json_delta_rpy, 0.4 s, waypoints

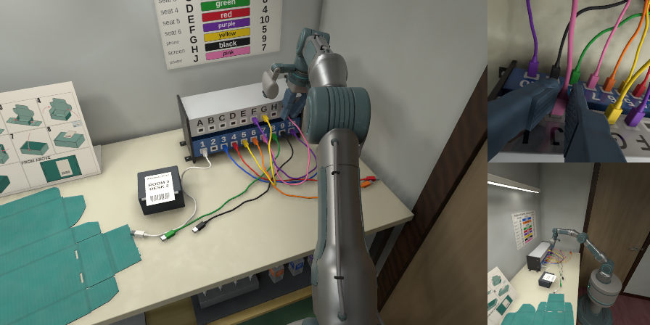R 743 -147 138, 12 20 -97, -12 97 19, 13. Base. Camera -93 175 724, 73 -15 -67, -22 -97 -2

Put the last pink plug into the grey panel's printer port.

{"arm": {"position": {"x": 10.6, "y": 1.0, "z": -2.2}, "rotation": {"roll": 0.2, "pitch": -1.5, "yaw": -0.5}, "grip": 0.07}, "base": {"forward": -0.1, "left": 0.0, "turn_left": 0.0}}
